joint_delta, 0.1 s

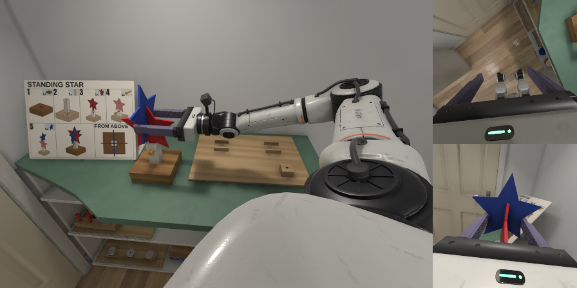R joints 66 93 -89 102 55 26 -153, 568 -427 206, 92 38 -1, 38 -92 2, 88. L joints 120 12 -88 77 117 -104 68, 440 25 302, 0 0 -100, 0 -100 0, 128. Torso joints 343. Base. Head -60 35. Camera 114 -76 489, 41 -71 -57, -86 -50 0

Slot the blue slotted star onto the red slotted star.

R485487485487528524463490 E501500
